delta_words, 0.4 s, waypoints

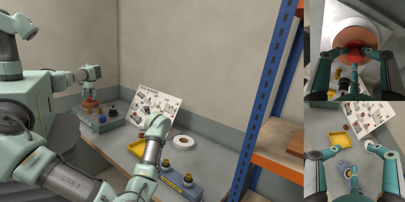R 41 443 757, 2 57 82, 100 0 -3, 72, tips 0 -44 147, 38 22 147, -38 22 147. L -467 547 1382, 1 100 0, -17 1 98, 34, tips 0 27 145, 20 -13 146, -20 -12 146. Base. Camera 1486, 2 36 93, 100 -5 0

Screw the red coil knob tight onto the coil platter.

R right 0 close 1t500500499i500500500m500500500 L left 2 up 1 ccw 5 open 5t500502500i502499500m498499500 B500500500
